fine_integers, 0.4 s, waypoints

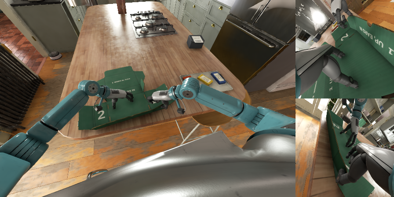R 381 -167 963, 6 7 -100, 64 76 9, 28, tips 16 17 106, 16 77 107, 6 44 75. L 473 13 935, 2 -3 -100, -17 98 -3, 96, tips 16 9 122, 21 -103 125, 4 -106 125. Base. Head -18 55. Camera 100 -22 1475, 55 -18 -82, -31 -95 0
38128,-16695,96251,10705,29178,1273,2821,1627,1713,10648,1606,7669,10744,616,4398,7474,47273,1269,93450,-2746,31126,-499,9600,1583,912,12235,2122,-10318,12510,412,-10598,12487,0,0,0,-3158,9588

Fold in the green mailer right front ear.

41911,-14775,97251,6320,30553,1331,2789,1488,1672,10627,1597,7653,10737,617,4397,7481,46623,1657,91756,-2592,31350,175,8360,1478,570,12276,2151,-10483,12489,715,-10005,12720,13,4,-2,-3155,9588
